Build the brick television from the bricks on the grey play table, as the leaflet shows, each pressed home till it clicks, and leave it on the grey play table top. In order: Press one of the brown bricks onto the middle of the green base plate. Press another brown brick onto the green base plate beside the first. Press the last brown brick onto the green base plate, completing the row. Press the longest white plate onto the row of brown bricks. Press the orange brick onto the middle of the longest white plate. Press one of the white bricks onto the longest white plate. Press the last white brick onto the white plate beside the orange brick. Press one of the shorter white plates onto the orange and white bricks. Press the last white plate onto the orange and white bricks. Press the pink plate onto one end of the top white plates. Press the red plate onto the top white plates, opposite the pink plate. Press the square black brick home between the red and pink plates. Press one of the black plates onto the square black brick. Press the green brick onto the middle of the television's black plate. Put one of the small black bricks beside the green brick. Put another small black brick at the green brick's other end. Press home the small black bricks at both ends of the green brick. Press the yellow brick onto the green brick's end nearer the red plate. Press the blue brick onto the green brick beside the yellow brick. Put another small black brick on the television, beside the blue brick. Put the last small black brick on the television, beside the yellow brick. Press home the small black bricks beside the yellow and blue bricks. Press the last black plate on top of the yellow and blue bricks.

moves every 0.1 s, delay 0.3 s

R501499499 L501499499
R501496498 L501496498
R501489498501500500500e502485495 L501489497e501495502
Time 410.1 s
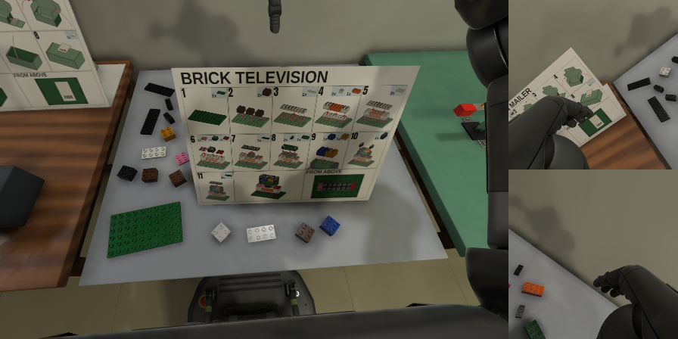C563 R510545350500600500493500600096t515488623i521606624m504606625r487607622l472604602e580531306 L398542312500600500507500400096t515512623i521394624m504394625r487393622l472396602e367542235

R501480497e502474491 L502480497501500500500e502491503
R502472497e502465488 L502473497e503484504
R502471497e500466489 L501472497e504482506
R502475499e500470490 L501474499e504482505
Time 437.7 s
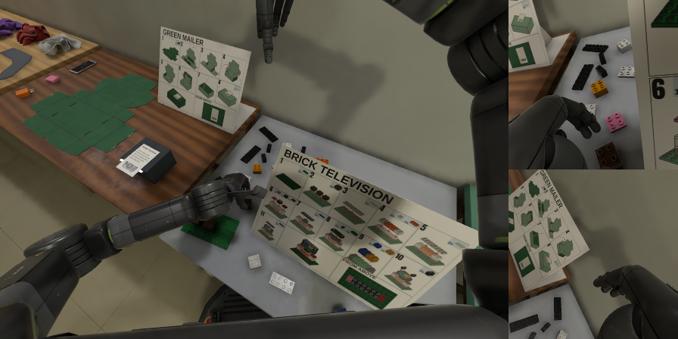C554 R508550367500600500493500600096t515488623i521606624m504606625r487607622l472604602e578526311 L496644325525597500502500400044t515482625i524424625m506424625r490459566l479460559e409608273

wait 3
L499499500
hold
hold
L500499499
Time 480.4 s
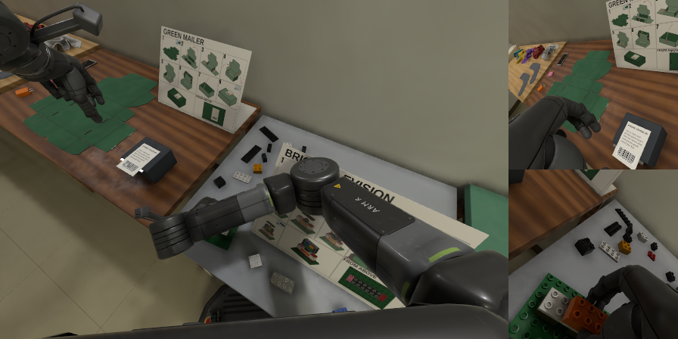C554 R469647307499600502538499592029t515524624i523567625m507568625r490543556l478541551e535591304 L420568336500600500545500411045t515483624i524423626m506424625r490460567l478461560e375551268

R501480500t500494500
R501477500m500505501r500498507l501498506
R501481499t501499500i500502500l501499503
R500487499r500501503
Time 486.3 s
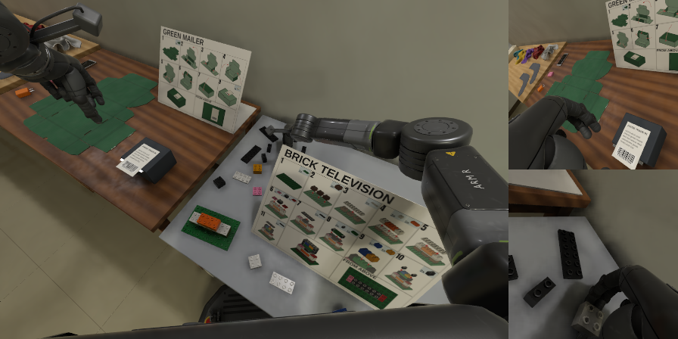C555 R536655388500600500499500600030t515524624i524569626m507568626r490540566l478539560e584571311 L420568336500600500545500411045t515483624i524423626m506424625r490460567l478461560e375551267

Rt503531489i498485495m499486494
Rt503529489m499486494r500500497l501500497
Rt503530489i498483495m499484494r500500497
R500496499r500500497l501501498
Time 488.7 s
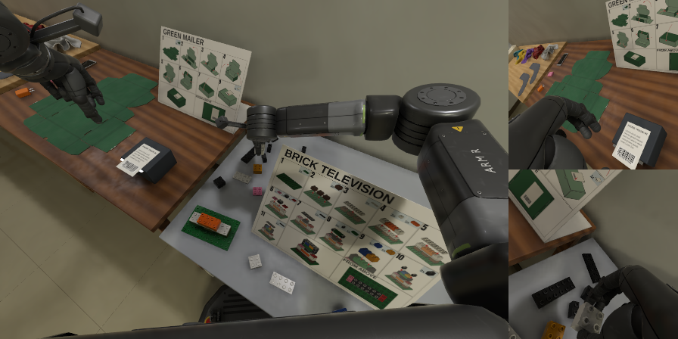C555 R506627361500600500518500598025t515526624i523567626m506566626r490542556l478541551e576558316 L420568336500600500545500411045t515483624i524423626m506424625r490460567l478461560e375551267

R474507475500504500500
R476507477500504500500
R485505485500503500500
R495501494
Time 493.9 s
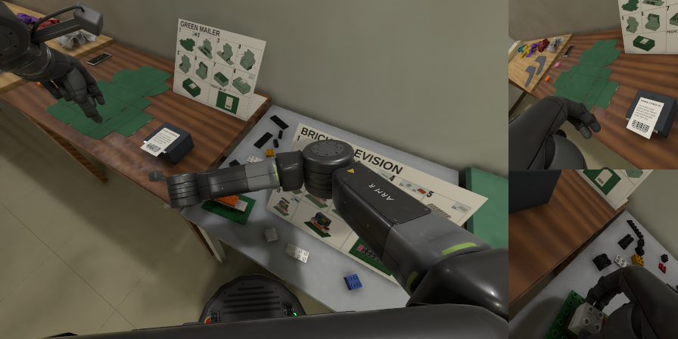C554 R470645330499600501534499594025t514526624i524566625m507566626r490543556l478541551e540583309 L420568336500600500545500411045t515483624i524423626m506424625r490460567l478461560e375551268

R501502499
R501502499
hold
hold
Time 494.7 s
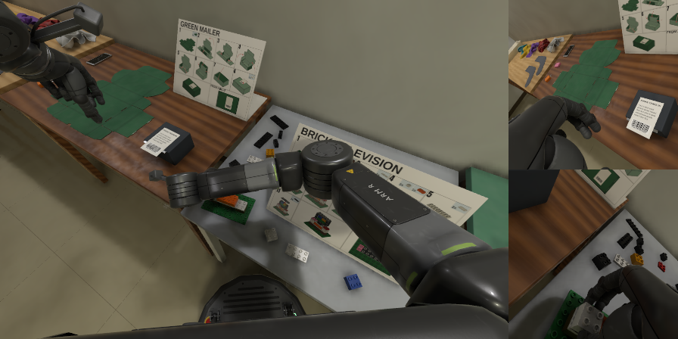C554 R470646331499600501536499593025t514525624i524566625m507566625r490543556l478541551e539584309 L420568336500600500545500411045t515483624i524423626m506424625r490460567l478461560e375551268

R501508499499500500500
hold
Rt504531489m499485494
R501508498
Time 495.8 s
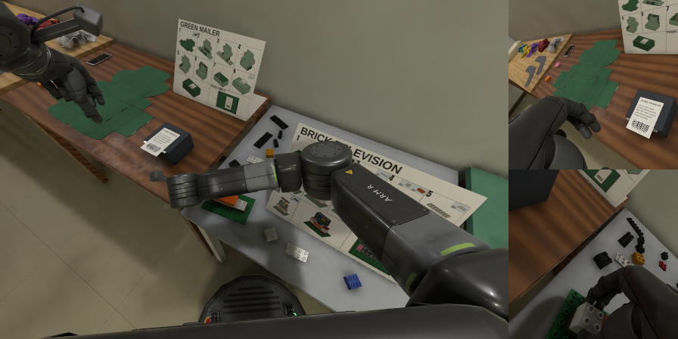C554 R470647331499600501536499593026t514525624i524566625m507566625r490543556l478541551e539584309 L420568336500600500545500411045t515483624i524423626m506424625r490460567l478461560e375551268

R501496499t500498500i500503500m500503500
R501482499t501493500i500508500m500509500r500499504l500500502
R503465500t501495500l500499503
R513452502500497501500m500505500r500498506l501498506
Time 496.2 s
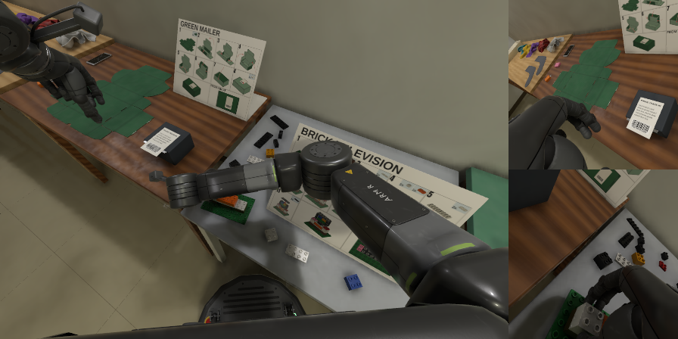C554 R470647330499600501536499593031t514522624i524568626m507568625r490543556l478541551e539584308 L420568336500600500545500411045t515483624i524423626m506424625r490460567l478461560e375551268

R526448504500494500500r500499504e530463518
R539449507500493500500r500500504l500500503e541450519
R546452508500492500500r500500502l500500502e549451515
R550456508499492500500r500500502l500500502
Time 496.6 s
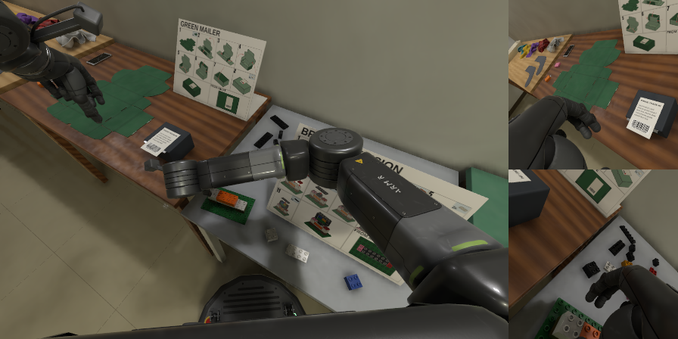C554 R473633331498600501534499594044t515517624i524576626m507577625r490541561l479540556e542578311 L420568336500600500545500411045t515483624i524423626m506424625r490460567l478461560e375551268

R550459508499492499500r500500502 L503501498
R551457509500493499500r500500502 L515507495500501499500
R551458508500493499500r500499501 L530517491499502498500
R551457508499493500500 L544525488498503497500
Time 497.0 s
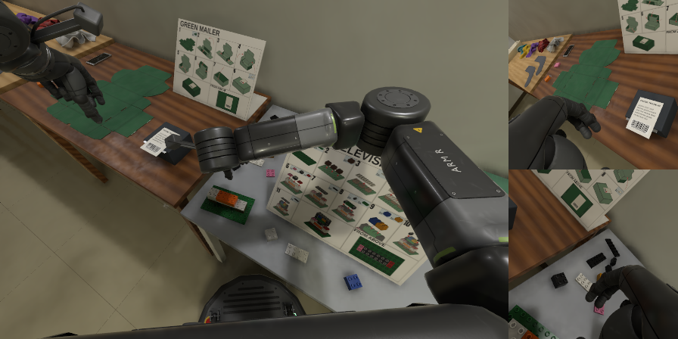C555 R490614334498600501523500597045t515517624i524576626m507577625r490541564l478539559e561561317 L420568336500600500545500411045t515483624i524423626m506424625r490460567l478461560e375551268

R551457509499493500500 L552529487498503497500e516508523
R551458509500493500500 L557532487498503497500e518504526
R550460508500492499500 L557532488499502496500e522503528
R551460508500492499500 L557532490499502496500e527502531
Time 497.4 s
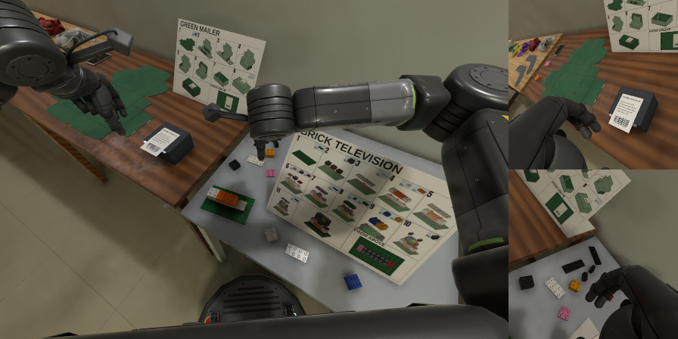C555 R510598338499600500514500599045t515517624i524576626m507577625r490540566l478539559e584549314 L433576333503600499543497410045t515483624i524423626m506424625r490460567l478461560e377554272

R551460509500493500500 L558532491499502496500e531507533
R548464508500493500500e538499468 L558533493499501496500e535514533
R543469507500493500500 L557535492499501496500e539519531
R536475506500494499500 L556535492500501496500e541511529
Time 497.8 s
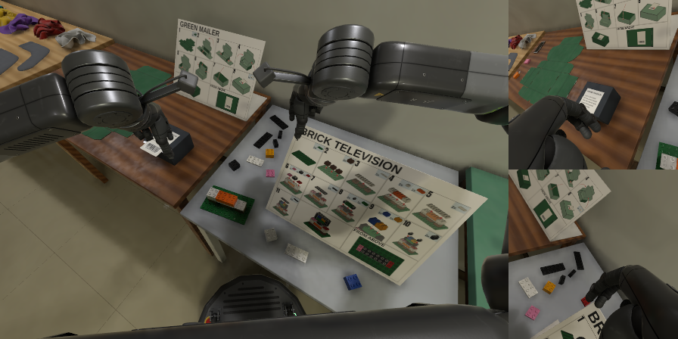C554 R530582342499600500503500600045t515517624i524576626m507577625r490540566l478539559e605542302 L455589329508600497540494408045t515483624i524423626m506424625r490460567l478461560e385556283

R527481504500496499500 L555536490501501496500e543512526
R514489501 L553536488501501497500e546518522
R504495500500499500500 L551538485501502499500e548526518
R499499499 L547540481501503500500e548527513
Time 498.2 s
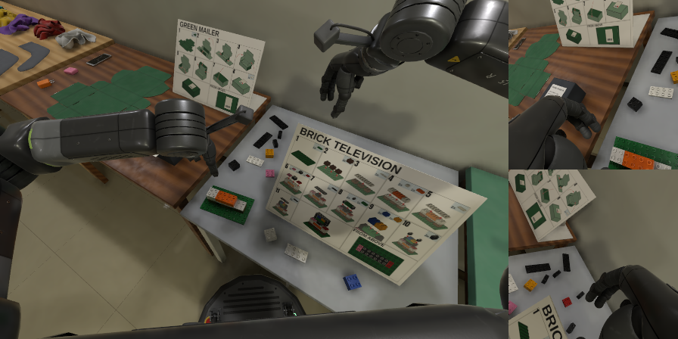C555 R547570345499600500494500600045t515517624i524576626m507577625r490540566l478539559e618541290 L478604326513599496538491408045t515483624i524423626m506424625r490460567l478461560e401561296

L544543476501504502500
L539544471502504504500
L535545466502505505500
L527542464502506506500e542525497
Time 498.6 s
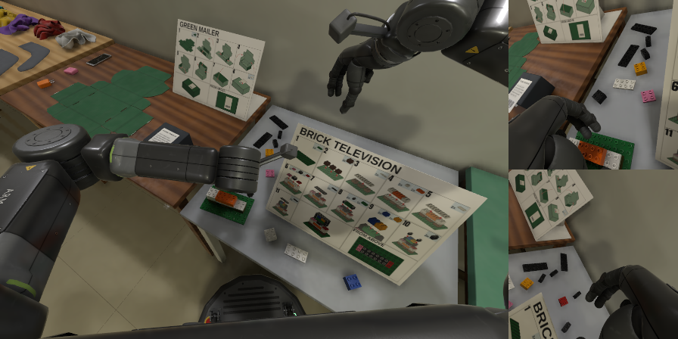C555 R549569345499600500493500600045t515517624i524576626m507577625r490540566l478539559e620541288 L499620319514599496535492407045t515483624i524423626m506424625r490460567l478461560e420570303

L520537466502506506500e537521495
L513531471502505506500e530518494
L508524477502504505500e520520491
L503514486e510515492
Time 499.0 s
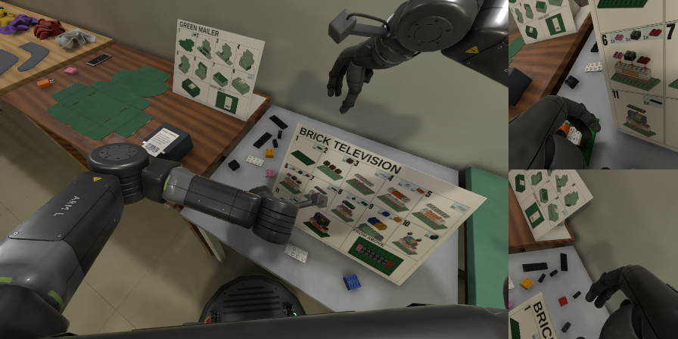C554 R549569345499600500493500600045t515517624i524576626m507577625r490540566l478539559e620541288 L512638307506600498529497404045t515483624i524423626m506424625r490460567l478461560e438581304

hold
L499499499
hold
hold
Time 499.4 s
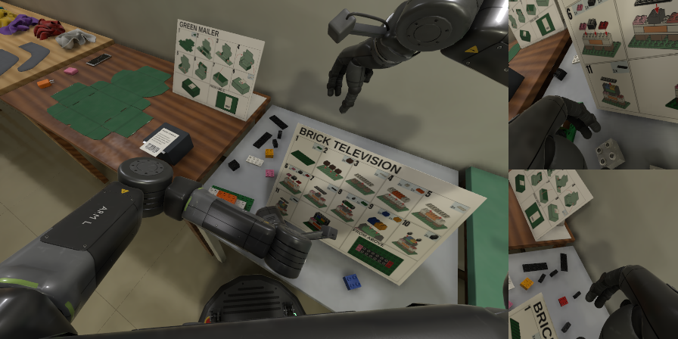C554 R549569345499600500493500600045t515517624i524576626m507577625r490540566l478539559e620541288 L515646299500600500524501403045t515483624i524423626m506424625r490460567l478461560e447588301

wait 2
R498498499 L498499500
R497498499
hold
L499500499
hold
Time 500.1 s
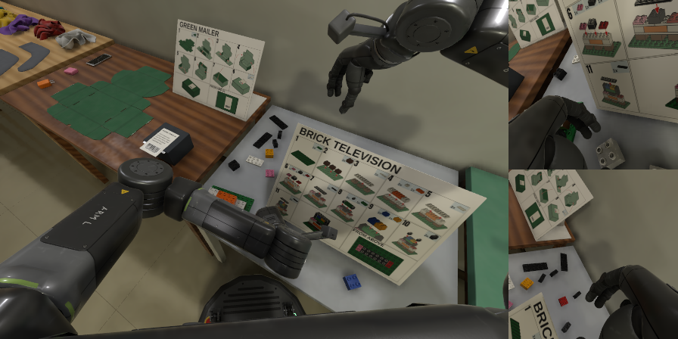C554 R549569345499600500493500600045t515517624i524576626m507577625r490540566l478539559e620541288 L515646299500600500524500403045t515483624i524423626m506424625r490460567l478461560e447589301

hold
L499509499
L499518499
L499521499
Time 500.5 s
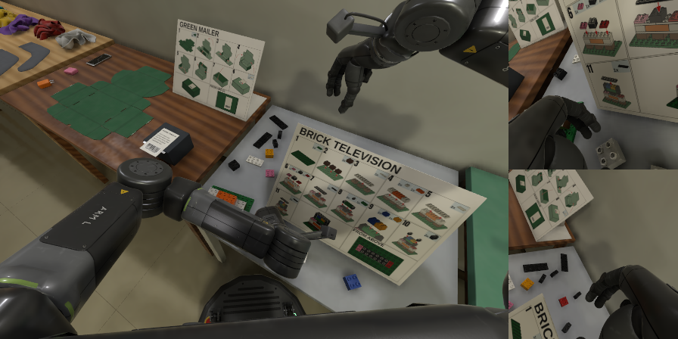C554 R548569345499600500493500600045t515517624i524576626m507577625r490540566l478539559e619541288 L514646299500600500524500403045t515483624i524423626m506424625r490460567l478461560e447589301

L500517500500500500500t500498501i500504500m500503500
L500510499t500492501i500510500m500509500
Lt500488500i500514500m500512500
Lt500487500i500507500m500512500
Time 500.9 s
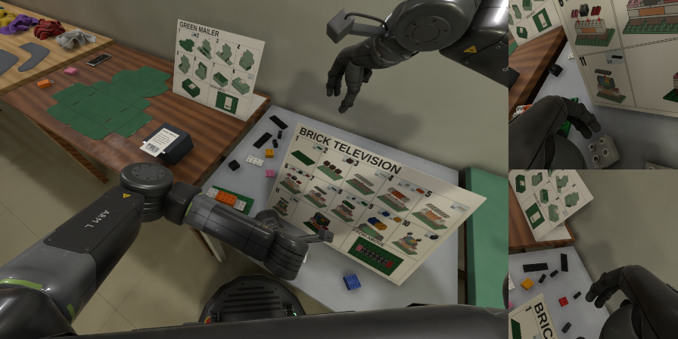C554 R548569345499600500493500600045t515517624i524576626m507577625r490540566l478539559e619541288 L514652299500600500524500403045t515483624i524423626m506424625r490460567l478461560e447591299

Lt500498499m500501499
Lt501487496i499507497m500505497r500500498l501500498
Lt502475492i498513496m499510495r500500497l501500497
Lt504467488i497517494m499515494r500500497
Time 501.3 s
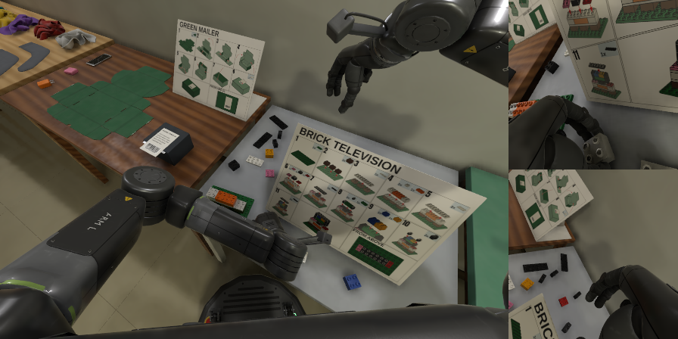C554 R548569345499600500493500600045t515517624i524576626m507577625r490540566l478539559e619541288 L514655299500600500524500403028t515476625i524433626m506433626r490460567l478461560e447593299

Lr500500497l501500497
Lr500500497
L499496500r500500497l501500497
L499482500r500500497e501491505
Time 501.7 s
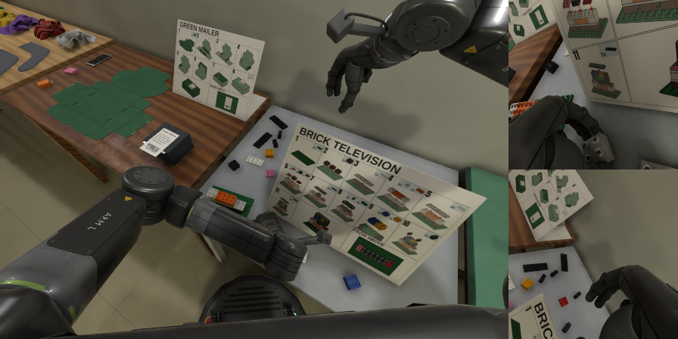C554 R548569345499600500493500600045t515517624i524576626m507577625r490540566l478539559e619541288 L514655299500600500524500403026t515475624i524434626m506433625r490460564l479461558e447593299

L497466501500502500500r500500497l500500498e498483510
L489459510500510500500e482472514
L477463520500519500500r500499498l500499498e460462515
L465472532500526500500e438454510
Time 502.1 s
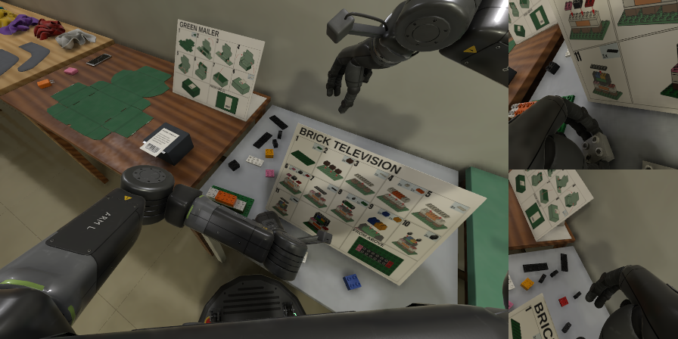C554 R548569345499600500493500600045t515517624i524576626m507577625r490540566l478539559e619541288 L514653299500600500524500403026t515474624i523434626m506433625r490460560l480461554e447592299

L458480538500529500500e426453501
L458484538500528500500r499499499l500499499e427457491
L464487532500525500500e438465485
L475500523500519500500e459480486
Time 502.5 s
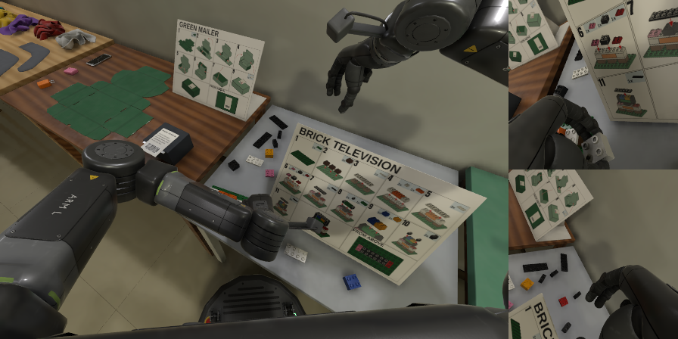C554 R548568345499600500493500600045t515517624i524576626m507577625r490540566l478539559e619541288 L506638306500600500502500400026t515474624i523434626m506433625r490460558l479460552e432577305

L485514512500511500500t503469489r500499499l500499500
L493514504500505500500
hold
hold
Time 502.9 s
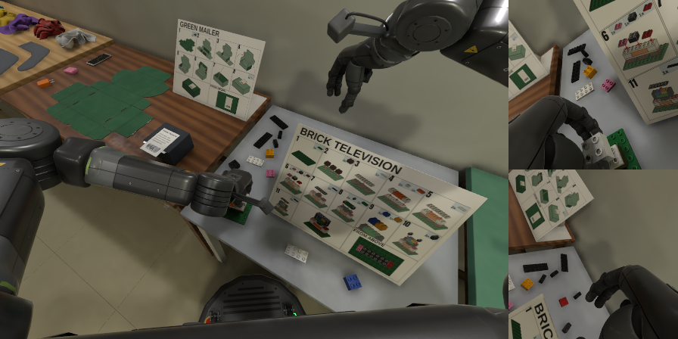C554 R549568345499600500493500600045t515517624i524576626m507577625r490540566l478539559e620541288 L493634320499600500468500405026t515474624i523434626m506433625r490459557l479459551e409563300

L500499499
hold
L500501499500499499500
L501504500500498498500
L502510500500497498500
L501515500
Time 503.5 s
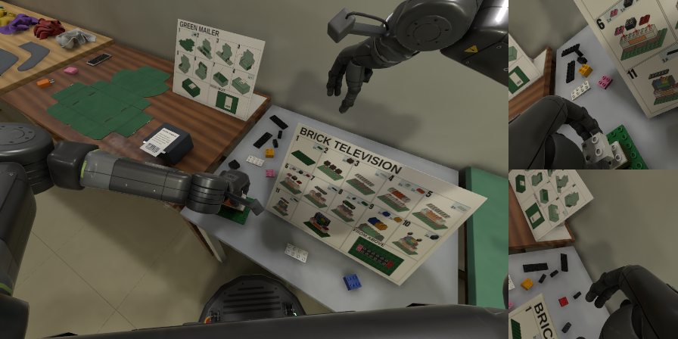C554 R549568345499600500493500600045t515517624i524576626m507577625r490540566l478539559e620541288 L491638321499600500464500407026t515474624i523434626m506433625r490458556l478458551e407564299

L499516499
L498511499
L498506499
L499503500
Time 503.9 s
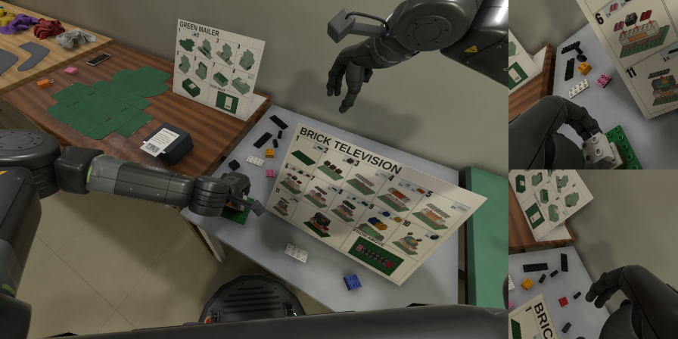C554 R549568345499600500493500600045t515517624i524576626m507577625r490540566l478539559e620541288 L492642322501600500466500406026t515474624i523434626m506433625r490458556l478458551e407568298

L499502500
L500502499
hold
hold
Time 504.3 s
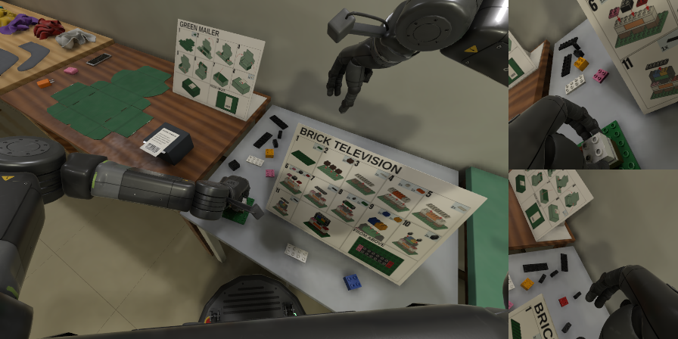C554 R549568345499600500493500600045t515517624i524576626m507577625r490540566l478539559e620541288 L491646322501600500466500406026t515474624i523434626m506433625r490458556l478458551e407571298

L499499499
L500498499
L500497499
hold
L499499499
Le500498501
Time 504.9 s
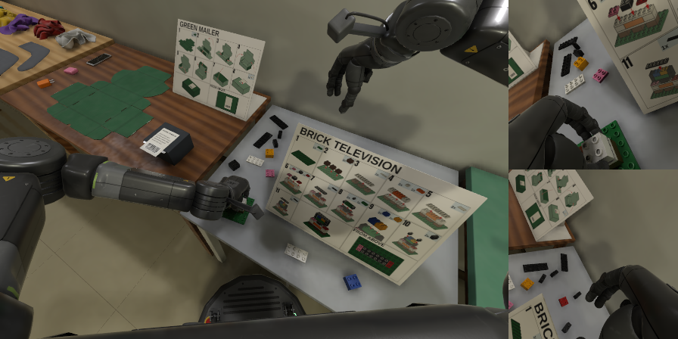C554 R549568345499600500493500600045t515517624i524576626m507577625r490540566l478539559e620541288 L491646322501600500466500406026t514474624i523434626m506433625r490458556l478458551e407571297

L499502499
L499502499
hold
hold
